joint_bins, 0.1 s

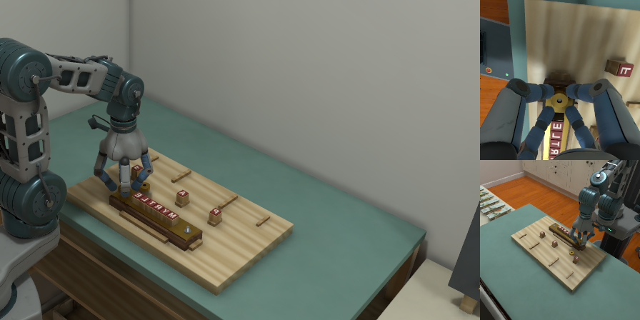R joints -21 9 -8 130 0 58 41, 475 110 87, 1 0 -100, 87 -50 1, 32, tips 0 -26 157, 26 0 158, 0 25 158, -26 0 157. Torso joints 532. Camera -205 -935 956, 61 59 -53, 74 -67 10

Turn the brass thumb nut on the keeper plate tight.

135 116 128 128 128 129 87 51 128 128 128 128 128 128 128 128 128 128 128 128 128
